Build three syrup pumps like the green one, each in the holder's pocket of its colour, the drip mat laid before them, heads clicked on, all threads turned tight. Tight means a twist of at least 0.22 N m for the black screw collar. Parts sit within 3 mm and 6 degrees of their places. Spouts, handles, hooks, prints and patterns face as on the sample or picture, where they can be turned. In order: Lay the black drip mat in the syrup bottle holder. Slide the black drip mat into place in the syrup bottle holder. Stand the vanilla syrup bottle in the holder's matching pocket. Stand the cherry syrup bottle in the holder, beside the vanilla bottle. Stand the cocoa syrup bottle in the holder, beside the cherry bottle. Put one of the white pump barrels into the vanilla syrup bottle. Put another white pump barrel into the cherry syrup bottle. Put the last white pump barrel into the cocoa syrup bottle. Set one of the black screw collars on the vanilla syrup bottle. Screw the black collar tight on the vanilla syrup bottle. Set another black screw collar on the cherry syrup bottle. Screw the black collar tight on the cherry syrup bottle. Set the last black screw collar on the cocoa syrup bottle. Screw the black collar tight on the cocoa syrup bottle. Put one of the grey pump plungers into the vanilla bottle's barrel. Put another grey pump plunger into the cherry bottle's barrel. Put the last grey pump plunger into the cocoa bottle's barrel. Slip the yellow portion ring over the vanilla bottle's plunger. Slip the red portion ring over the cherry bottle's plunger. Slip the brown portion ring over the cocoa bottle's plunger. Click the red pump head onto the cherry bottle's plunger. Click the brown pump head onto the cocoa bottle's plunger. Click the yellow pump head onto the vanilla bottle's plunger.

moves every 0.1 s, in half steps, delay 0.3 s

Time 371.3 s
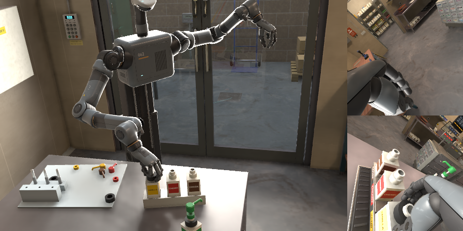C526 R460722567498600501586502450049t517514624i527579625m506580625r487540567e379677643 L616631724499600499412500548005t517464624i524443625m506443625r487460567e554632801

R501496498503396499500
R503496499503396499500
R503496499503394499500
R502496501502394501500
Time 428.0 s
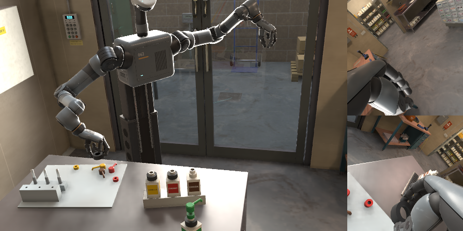C526 R401710597500599489600501509036t516519623i526573625m506571624r486543556e348667680 L616631724499600499412500548005t517464624i524443625m506443625r487460567e554632801

R603484471499496497500
R606486470499496497500
R606486470498494499500
R606488470
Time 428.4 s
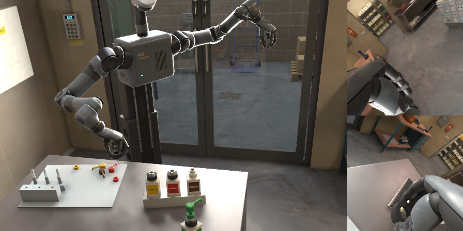C526 R424706590500599490599501512036t516519623i526573625m506571624r486543556e353668665 L616631724499600499412500548005t517464624i524443625m506443625r487460567e554632801

R606490470498496499500
R606492470501494498500
R608492469501494498500
R607494471498496499500
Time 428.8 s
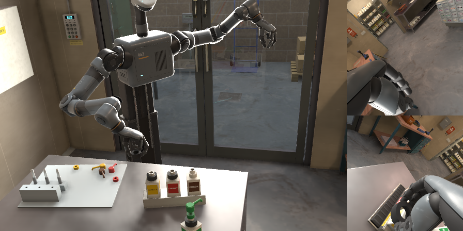C526 R447703584501599489599501515036t516519623i526573625m506571624r486543556e364669649 L616631724499600499412500548005t517464624i524443625m506443625r487460567e554632801

R609494472498494499500
R607496471499494497500
R606498470499494497500
R605502472499492497500
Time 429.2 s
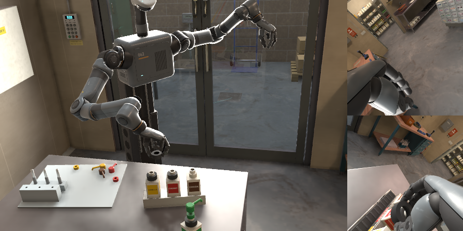C526 R470702577501599490598501519036t516519623i526573625m506571624r486543556e381670635 L616631724499600499412500548005t517464624i524443625m506443625r487460567e554632801

R596504473498492499500
R584506476498492499500
R561508484499492497500
R536512491501492498500
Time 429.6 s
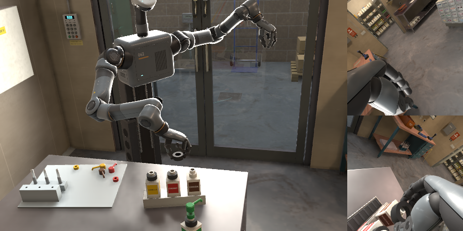C526 R493702571502599490597500524036t516519623i526573625m506571624r486543556e402667625 L616631724499600499412500548005t517464624i524443625m506443625r487460567e554632801

R514508497
hold
R500500500498500499500
hold
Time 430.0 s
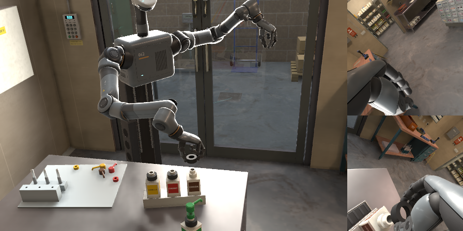C526 R505704568503599490595500530036t516519623i526573625m506571624r486543556e416663622 L616631724499600499412500548005t517464624i524443625m506443625r487460567e554632801

hold
Re489488491
Re479474483
Re478466480
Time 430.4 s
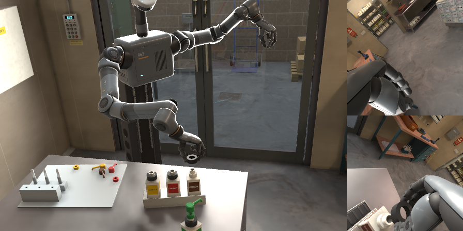C526 R505704568503599490595500530036t516519623i526573625m506571624r486543556e417663622 L616631724499600499412500548005t517464624i524443625m506443625r487460567e554632801

Re481466483
R497500501
Re493490495
hold
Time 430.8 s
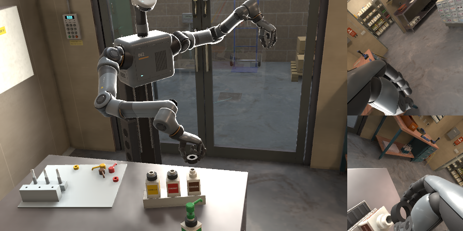C526 R505704567503599489595500530036t516519623i526573625m506571624r486543556e414659619 L616631724499600499412500548005t517464624i524443625m506443625r487460567e554632800

hold
hold
R496518500498500495500
R491536501498500488500
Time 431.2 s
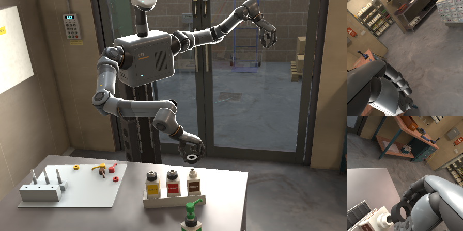C526 R505704568503599489595500530036t516519623i526573625m506571624r486543556e412656618 L616631724499600499412500548005t517464624i524443625m506443625r487460567e554632801

R491548501498500488500
R496550500497500492500
R497544501498500495500
R500532500t504524494m500489497
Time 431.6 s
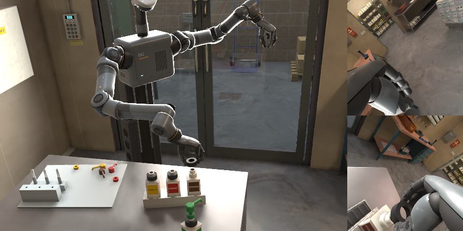C526 R504709568508599489595496530036t516519623i526573625m506571624r486543556e410658619 L616631724499600499412500548005t517464624i524443625m506443625r487460567e554632801

R503520499
R503510499
R503504499
R503502499
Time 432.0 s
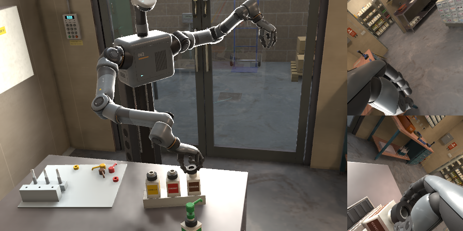C526 R504717568511599488595493530036t517519623i526573625m506571624r486543556e410662621 L616631724499600499412500548005t517464624i524443625m506443625r487460567e554632800

R503504497
R505506498501500503500
R505506498503500508500
R504506500507500514500
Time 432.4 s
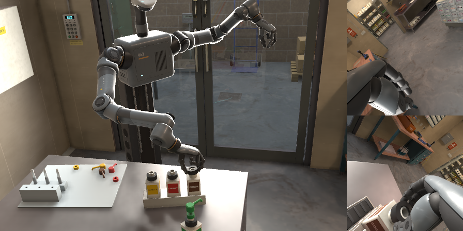C526 R504718567511599487595493530036t517519623i526573625m506571625r486543556e411662621 L616631724499600499412500548005t517464624i524443625m506443625r487460567e554632800

R502506501509500515500
R500508500507500514500
R500510500
R499512502
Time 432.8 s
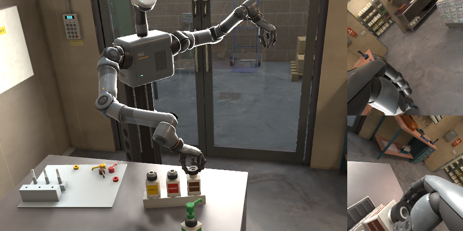C526 R505718567505599490595498530036t517519623i526573625m506571624r486543556e415661621 L616631724499600499412500548005t517464624i524443625m506443625r487460567e554632800

hold
hold
hold
R500512500t501525494i499488498m500491497
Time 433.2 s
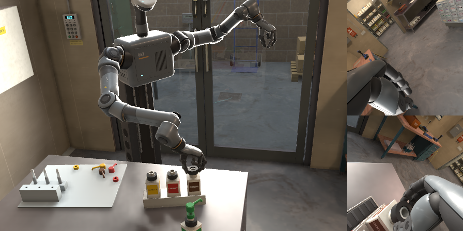C526 R505718567501600492595501530036t517519623i526572624m506570624r486543556e418659620 L616631724499600499412500548005t517464624i524443625m506443625r487460567e554632801

R498510499
R498502499
R496494498501500503500
R499492497
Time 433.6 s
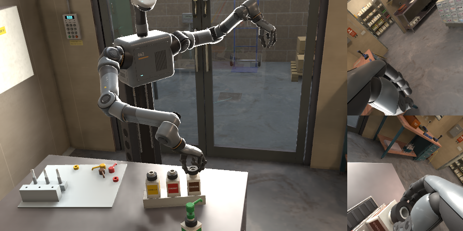C526 R505718567501600492595501530036t517519623i526573624m506570624r486543556e418659620 L616631724499600499412500548005t517464624i524443625m506443625r487460567e554632801

hold
hold
hold
hold
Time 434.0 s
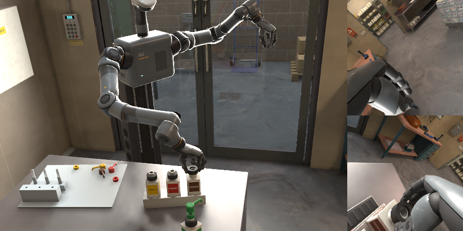C526 R505717567500600493595502530036t516519623i526573625m506571624r486543556e418659620 L616631723499600499412500548005t517464624i524443625m506443625r487460567e554632801

R497500503499500493500
R495500502497500486500
R490500502497500486500
R493500501496500488500
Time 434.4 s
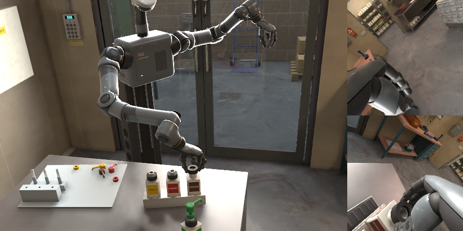C526 R505717567501600492595502530036t516519623i526573625m506571624r486543556e418659620 L616631724499600499412500548005t517464624i524443625m506443625r487460567e554632801

R497502501
R504504500
R505506498
R505506498
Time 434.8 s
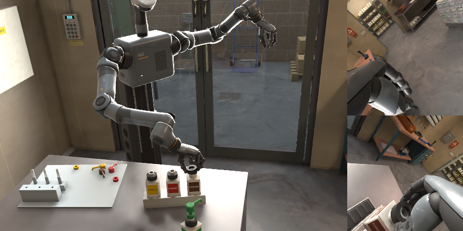C526 R504717568510599490595493530036t516519623i526573625m506571624r486543556e412662621 L616631724499600499412500548005t517464624i524443625m506443625r487460567e554632800

R505502498t504524494
R503502499
R502502501504500506500
R502502501507500514500
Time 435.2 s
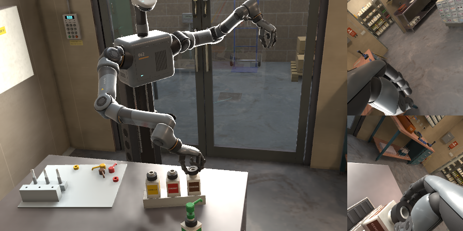C526 R505718567510599490595493530036t516519623i526573625m506571624r486543556e413662621 L616631724499600499412500548005t517464624i524443625m506443625r487460567e554632800

R503504499506500516500
R500504500505500513500
R497506501503500508500
R496508500
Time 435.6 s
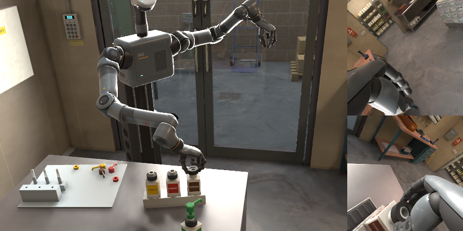C526 R505718567504600493595498530036t517519623i526573625m506571624r486543556e416660620 L616631724499600499412500548005t517464624i524443625m506443625r487460567e554632800

hold
R498510499
hold
hold
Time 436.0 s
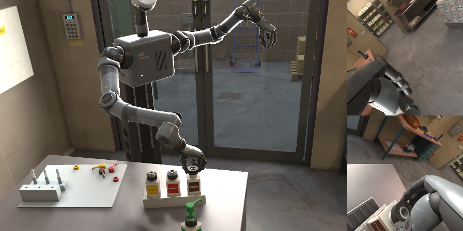C526 R505718568500600495595501530036t517519623i526573625m506571624r486543556e419659620 L616631724499600499412500548005t517464624i524443625m506443625r487460567e554632801

R498498499
R498490499
R499490497
hold
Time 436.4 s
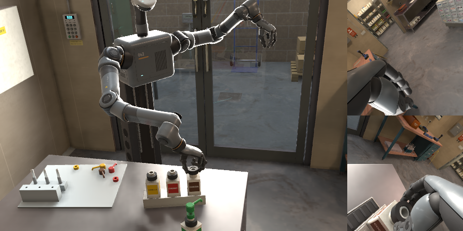C526 R505718568500600495595501530036t517519623i526573625m506571624r486543556e420659620 L616631724499600499412500548005t517464624i524443625m506443625r487460567e554632801

hold
hold
R500498500
hold
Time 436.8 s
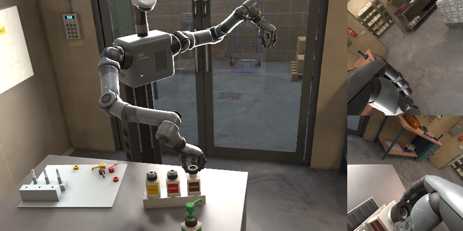C526 R505717567500600495595502530036t517519623i526573625m506571624r486543556e419658619 L616631724499600499412500548005t517464624i524443625m506443625r487460567e554632800

hold
hold
R500498500
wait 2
R497502501499500493500
